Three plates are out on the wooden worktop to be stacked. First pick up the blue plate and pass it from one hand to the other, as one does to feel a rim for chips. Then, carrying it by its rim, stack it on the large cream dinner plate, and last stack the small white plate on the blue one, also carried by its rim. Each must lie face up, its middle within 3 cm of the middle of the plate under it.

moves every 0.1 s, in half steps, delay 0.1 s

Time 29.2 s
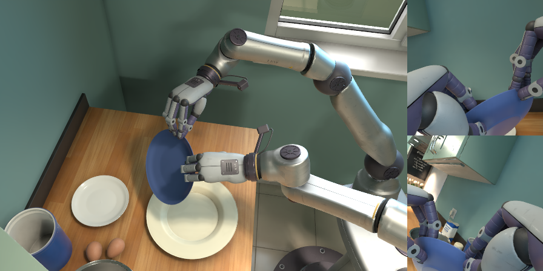C553 R490677383472578444438441448000t517540636i523554638m506552637r488552634 L499686365443574537582547533000t517458636i523443637m506443636r488442634

Rt500506498i500495498m500497498r500499500
Rt500499500i500501500m500501500r500501500
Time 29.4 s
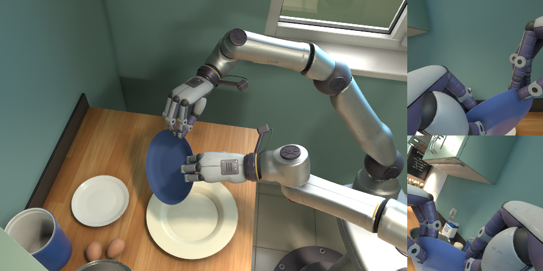C553 R490678383472578444438441448000t517539636i523554638m506552637r488552634 L499686365443574537582547533000t517458636i523443637m506443636r488442634

R500498502500500500500t500499500i500501500m500501500r500502500
Rt500498500i500501500m500502500r500503500
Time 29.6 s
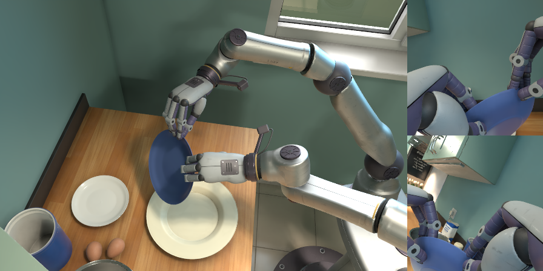C553 R490677383472578444438441449000t517538636i523556638m505554637r488552634 L499686365443574537582547533000t517458636i523443637m506443636r488443634

Rt500498500i500501500m500502500r500503500
Rt500495500i501506500m500508500r499507500
